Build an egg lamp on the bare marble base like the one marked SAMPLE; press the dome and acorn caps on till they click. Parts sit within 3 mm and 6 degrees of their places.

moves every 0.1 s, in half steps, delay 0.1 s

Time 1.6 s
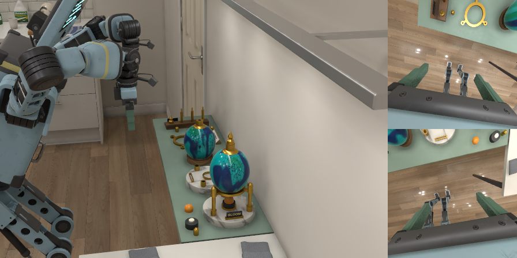C524 R444652616500600500521500402110e398587554 L433654724500600500521500402110e389611787

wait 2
R500500496500502500500
R501498492
R501496486500506498500
R502494482500508498500
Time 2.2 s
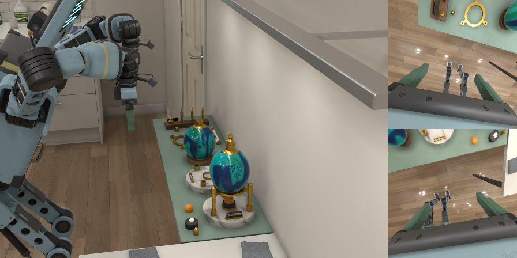C524 R444652614501600500519500402110e397588553 L433654724500600500521500402110e389611787

R502492478502510498500e481502486
R503492472502512498500e477502484
R501492468502514496500e474506479
R501492464502516496500e472510477
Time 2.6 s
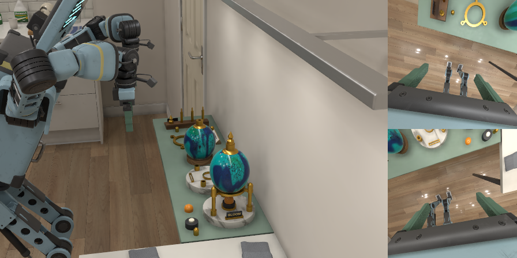C524 R445650608503600502510502401110e392589550 L433654724500600500521500402110e389611787

R500492462504518498500e470512475
R498492458504518498500e468514473
R496492457506520499500e467518471
R496494455506520499500e467522471
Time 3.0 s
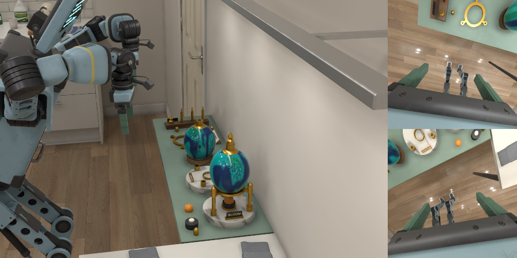C524 R444648598505600506494506400110e386592544 L433654724500600500521500402110e389611787

R494498455508522499500e467528469
R494500457508522499500e467532469
R492504459510520499500e469536471
R492508463510520501500e471540471
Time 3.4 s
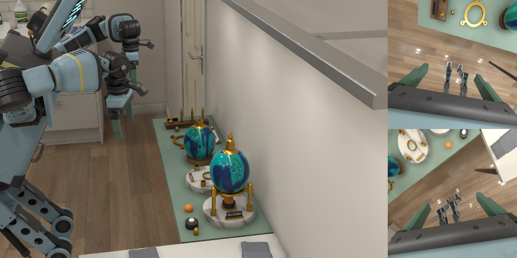C524 R443648590507599511481513403110e378599537 L433654724500600500520500402110e389611787

R491510467512520503500e475544471
R491514471512518503500e480546474
R492516475514518503500e482550474
R492520481514516505500e488554477
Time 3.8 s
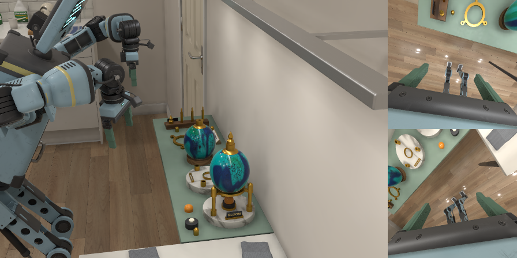C524 R441651584507598520467521408110e374609531 L433654724500600500521500402110e389611787

R495522489514512505500e494554481
R496524498514510505500e502558484
R498522504514510505500e505558486
R501522512513508507500e517556492
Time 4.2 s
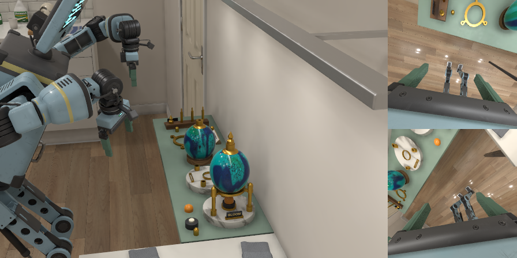C524 R441656583506595530458529414110e374622527 L433654724500600500521500402110e389611787

R502524518511504507500e521556494
R504522524509502507500e528550499
R505518531507500507500e536546501
R505514535505496507500e540542506
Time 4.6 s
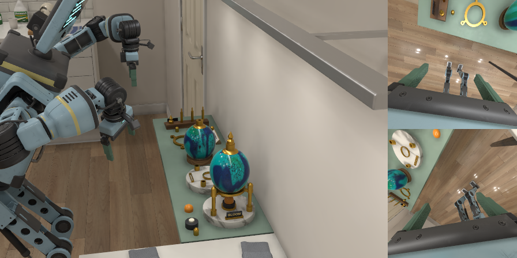C524 R441660587501593537455533417110e379633527 L433654724500600500521500402110e389611787

R506512537505496507500e543536510
R508510539503496506500e547530513
R508506541500494504500e551524515
R508504543498492504500e551512517
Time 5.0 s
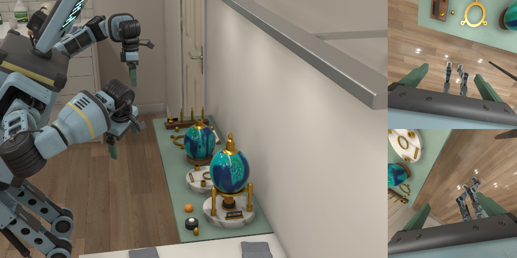C524 R443662596496592539456533416110e389639530 L433654724500600500521500402110e389610787

R508500543496492504500e552506521
R506494541494492501500e550496523
R504494539490492501500e544490520
R505494535488492499500e546488525
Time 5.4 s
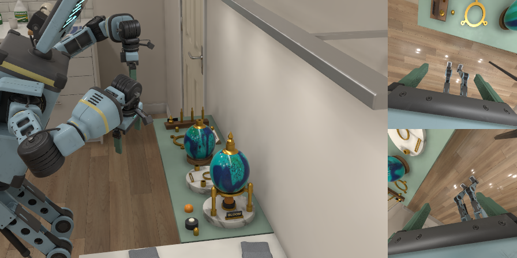C524 R444662605492594534461528412110e399639534 L433654724500600500521500402110e389611787

R505492533488494499500e542484524
R505490531488494499500e538478524
R505486527488494497500e534474523
R504490522486496497500e532474523
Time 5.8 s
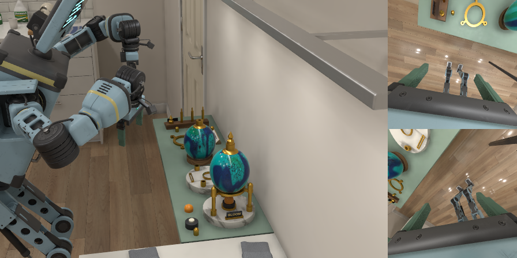C524 R445660611492597524466520408110e408635540 L433654724500600500521500402110e389611787

R504490520484496496500e528472523 Le500502500
R504488517486498495500e522470522
R503486514486498495500e518468520
R503488510486498495500e516474518
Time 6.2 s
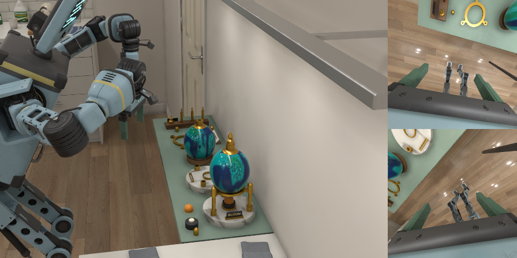C524 R446657615494599514468511406110e413628544 L433654724500600500521500402110e389611787

R503488508488498495500e514476517
R503490506488500497500e513478515
R501490506490500495500e509474515
R502492504492500495500e505480511
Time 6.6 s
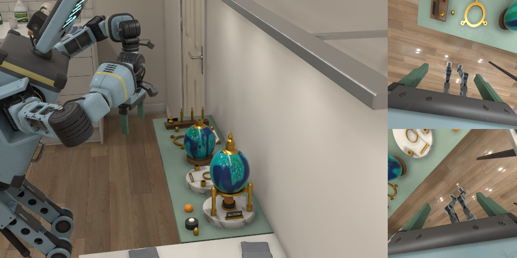C524 R447655616498600505469504405110e416623548 L433654724500600500521500402110e389611787

R502492502492500497500e505484509
R502494500494502497500e503484508
R502496502496500498500
hold
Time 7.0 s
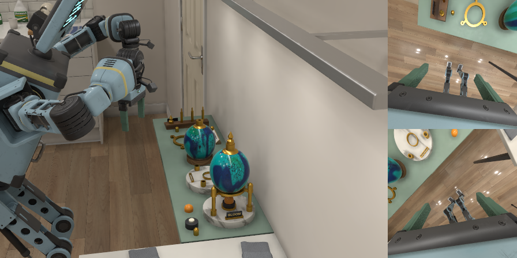C524 R447654617500600501468501405110e416620549 L433654724500600500521500402110e389611787

R500498500498500500500
hold
hold
hold
B502502500
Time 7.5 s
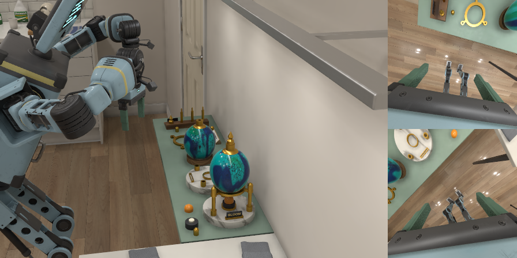C524 R447653617500600500468500405110e417620550 L433654724500600500521500402110e389611787

B508507500
B515513499
B521519498
B526524498
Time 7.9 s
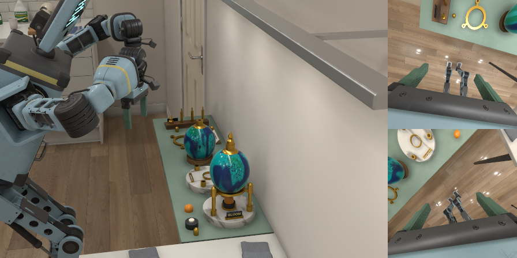C524 R451653622500600500468500405110e421620555 L438654730500600501520501402110e394611793

B531528498
B535532498
B538535498
B539536498
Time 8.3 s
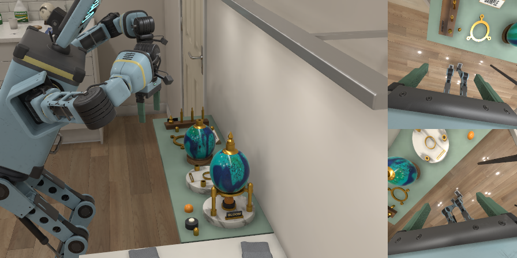C524 R464654640500600500468500405110e431620571 L451654748500600500520500402110e406611809

B540535498
B539535497
B537534497
B534531498
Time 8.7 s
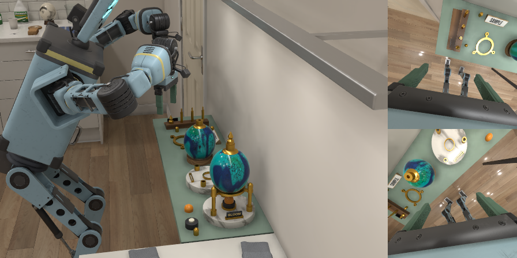C524 R476654655500600500467500406110e444620588 L464654763500600500519500402110e421611826

B531527499
B526523499
B520518499
B514513499
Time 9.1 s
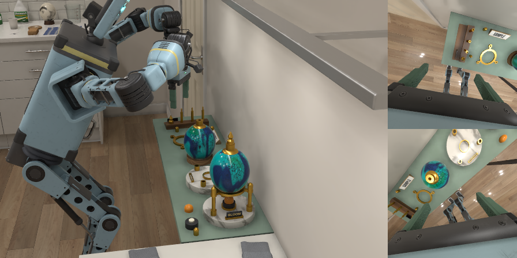C524 R485654667500600500467500406110e453620600 L473654775500600500519500402110e431611838

B507507499
hold
hold
hold
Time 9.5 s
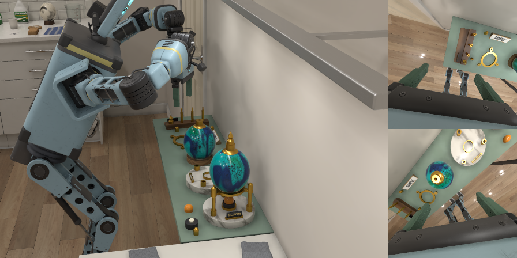C524 R486653669500600500466500406110e454620602 L474654776500600500518500402110e432611840

hold
hold
hold
hold
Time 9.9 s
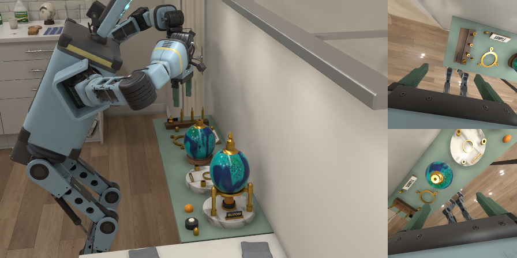C524 R486654669500600500466500406110e454620602 L475654776500600500518500402110e432611840

R500510480 L494500520
R500520458500498500497 L490500543
R499532432500488498500 L481500570
R498540413502478496492 L475498588
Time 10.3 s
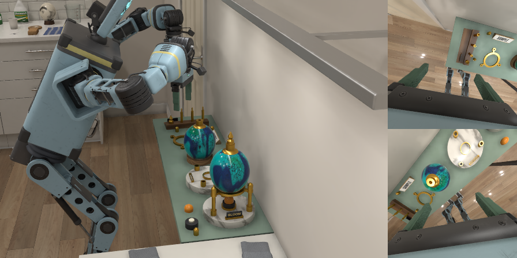C524 R486657660501600500470500405107e449624596 L472654785500600500518500402110e427613846

R497542407502470496500 L474498598e432520558
R499542411503464494493 L474500600e427516553
R500540418503464494500 L474500600
R500538422503464494493 L474498598
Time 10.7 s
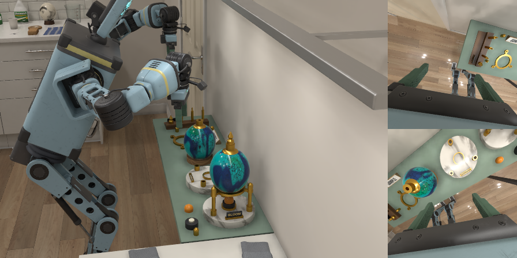C524 R486667641504600503494503400092e433633586 L467654806500600500518500402110e412617858

R499534426503464494500 L480498578
R499534426503462494494 L487500555
R501534428503462494500 L493500527
R501534430503464494494
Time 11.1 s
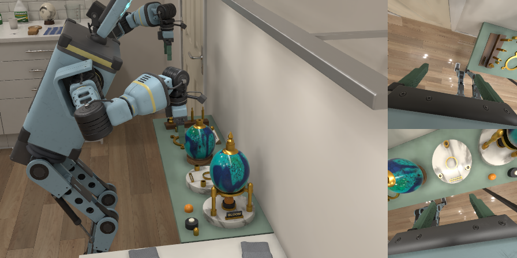C524 R486675624508599508524505403073e419638581 L463654819500600500518500402110e403621862

R501534432503464494500
R499532432503464494494
R498532434503464492500 L500500500
R501532432503464492494e464516497 Le500498500
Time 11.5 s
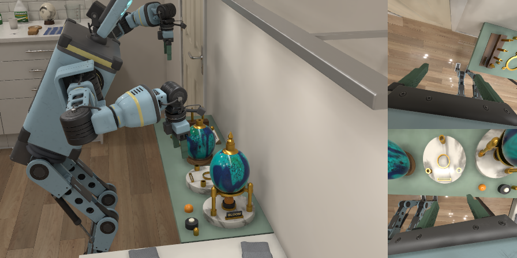C524 R486681611510599512546506412067e409640579 L464654819500600500518500402110e403621862

R501532432503464494500
R501532432503464494497
R499534432503464494500
R499534430501462494500
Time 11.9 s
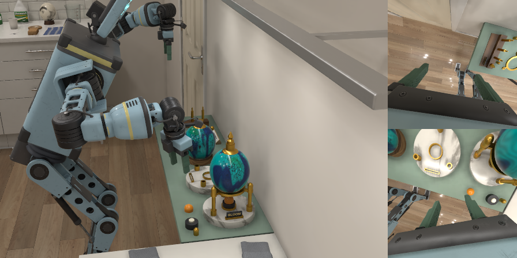C524 R486688596510598517568505427058e404642578 L464654819500600500518500402110e403621862

R501536428501462492500
R503538426503464494500
R508538422503464494500
R514542423503464494500
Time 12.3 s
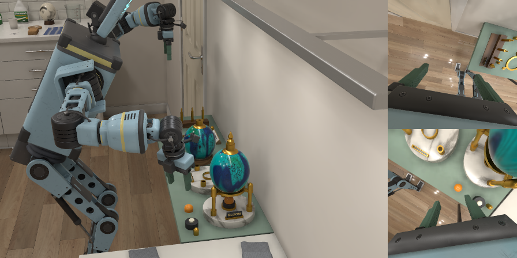C524 R487696580510597521585503448058e405642578 L463653819500600500518500402110e403621862

R524550422503466494500
R535552431501472494500
R537550451500484496500
R531540473
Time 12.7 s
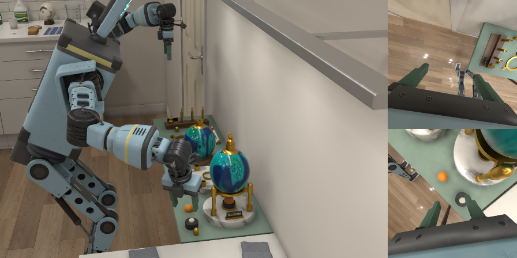C524 R493707566509596525594501466058e418641580 L464654819500600500518500402110e403621862

R519524488
R506508497498500500500
hold
hold
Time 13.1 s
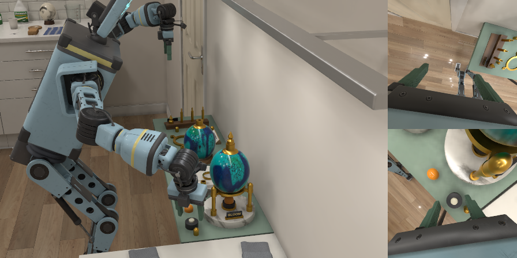C524 R495710564509597524594500466058e422641581 L463653819500600500518500402110e403621862

R502510498
R505522494
R502530496
R500528498
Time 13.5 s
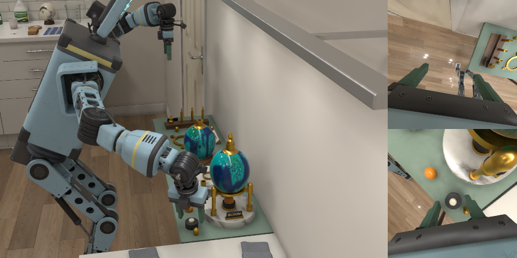C524 R496714564509597524594500466058e424641582 L464654819500600500518500402110e403621862

R500516500
hold
hold
R498500500500500500460
R498500500500500500460
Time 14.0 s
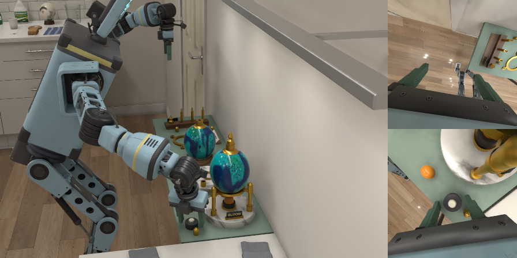C524 R496716564509597524594500466058e424641582 L464654819500600500518500402110e403621862

R500500500500500500460
R500500500500500500460
hold
R500500500
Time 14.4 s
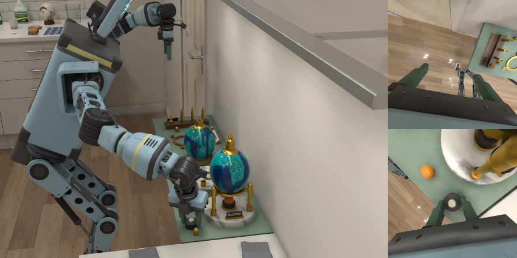C524 R496716564509597524594500466039e424641582 L464654819500600500518500402110e403621862

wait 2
R497478508500502500500
R492456519500506500500
R486448543500518500500
R483456567500532500500e431504487
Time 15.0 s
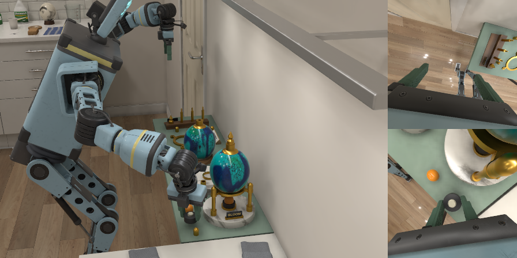C524 R494709568510597523592500460039e417641580 L464654819500600500518500402110e403621862

R486466579500538498500e435510492
R490478581502538500500e452510495
R498484582502538500500e470506497
R504488583500540500500
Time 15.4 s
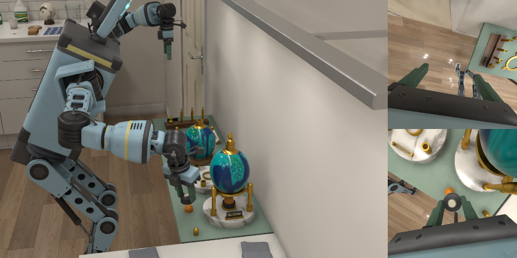C524 R492703585517597520577500436039e406642578 L463653819500600500518500402110e403621862

R510488581500540500500
R518488580502540500500
R526490581502540500500
R534492582500538500500
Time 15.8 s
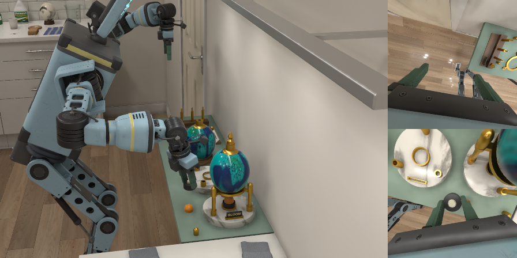C524 R496701602522597514555500417039e409641579 L463654819500600500518500402110e403621862

R536494582500538500500
R538496586502540500500
R540500588502540500500
R540508586500536498500
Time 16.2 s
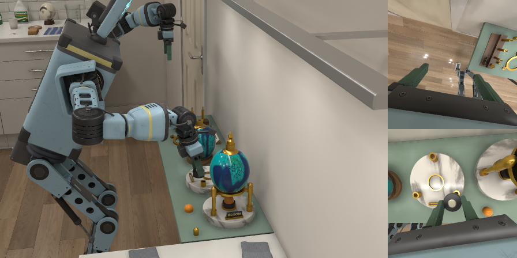C524 R504700621524597508529500404039e422640581 L463653819500600500518500402110e403621862

R533520572500524498500
R525524553500512500500e554492519
R511518527
hold
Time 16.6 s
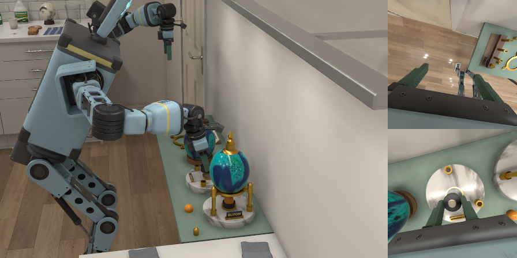C524 R509704633525597504518500402039e434638586 L464653819500600500518500402110e403621862

hold
hold
hold
R502502498
R505504494
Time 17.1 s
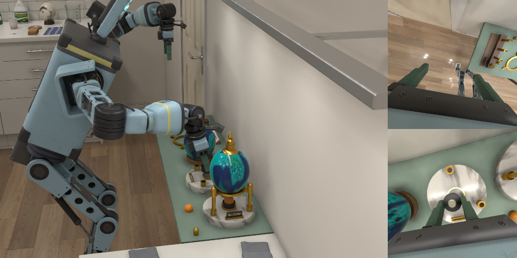C524 R509704633525597505518500402039e433638585 L464654819500600500518500402110e403621862

R507506495
R505506494
R505506494
R505506494
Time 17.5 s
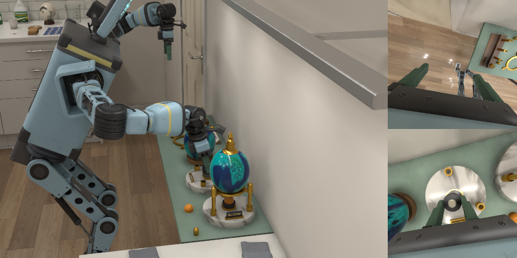C524 R510705631525597505518500402039e434639586 L464654819500600500518500402110e403621862

R504506496
R504506496
R502508496
R500510498
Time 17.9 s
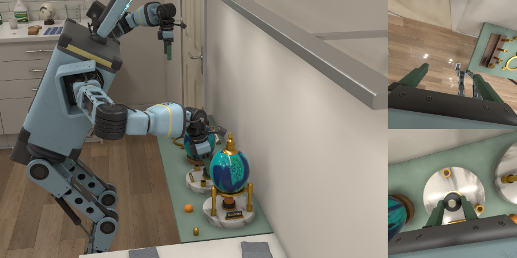C524 R511707631525597505518500402039e434639586 L464654819500600500518500402110e403621862

R500510500
R500508500
R500508500
R500508500
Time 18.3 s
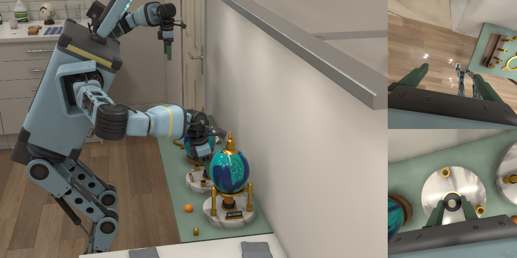C524 R511709630525597505518500402039e435639586 L464654819500600500518500402110e403621862

hold
hold
R500500500
hold
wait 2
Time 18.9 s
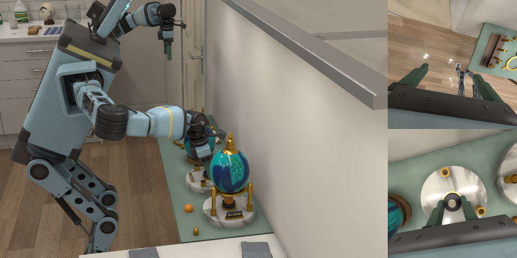C524 R511709631525597505518500402039e435639586 L464654819500600500518500402110e403621862

R500500500500500500516
hold
hold
hold
hold
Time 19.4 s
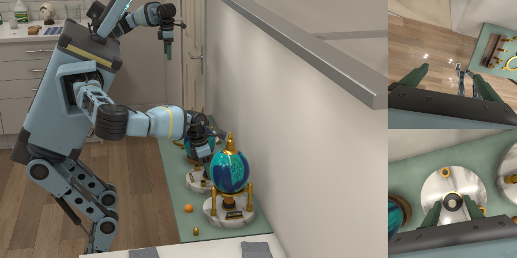C524 R511709631525597505518500402055e435639586 L464654819500600500518500402110e403621862

hold
R500480500
R499460494500500500497
R485450468500500502500
R468456439499500506497
